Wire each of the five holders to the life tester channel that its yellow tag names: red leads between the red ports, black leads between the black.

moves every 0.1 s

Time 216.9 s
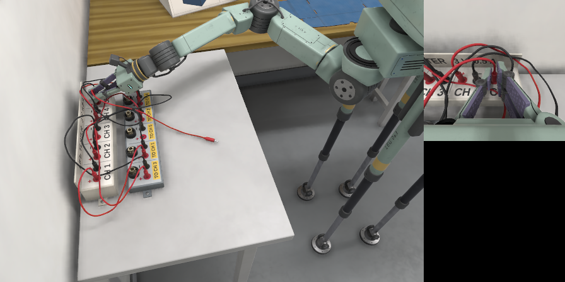C552 R412672429413546482479499598010e538643493

hold
hold
hold
hold
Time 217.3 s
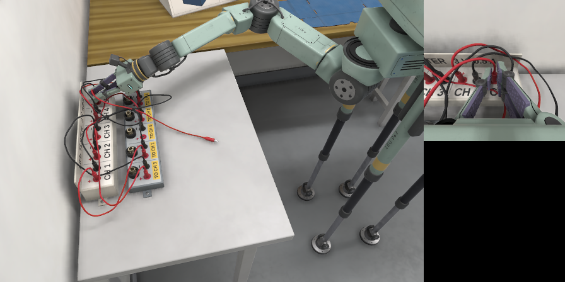C552 R412672429413546482479499598010e538643493

hold
hold
hold
hold
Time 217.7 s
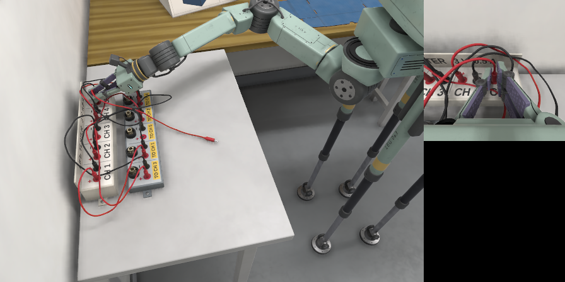C552 R412672429413546482479499598010e538643493

hold
hold
hold
R499505499e501495499
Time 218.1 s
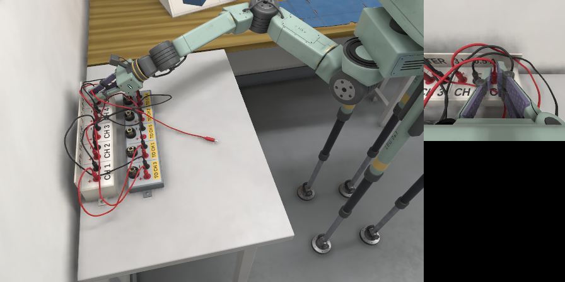C552 R412672429413546482479499598010e538643493

R499502499499499498510
R499501499499499498507
R499501499500500499500
R500498500
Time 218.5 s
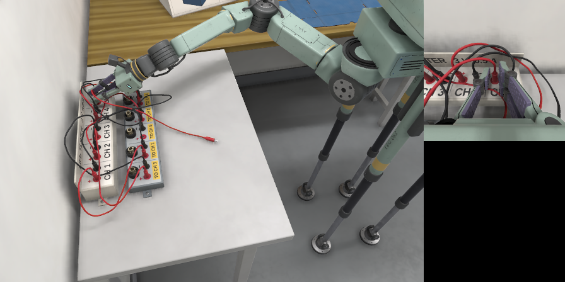C552 R412673428414547481479500598017e538642493

hold
R502497501
R505494501500500499503
R512486500500501497500
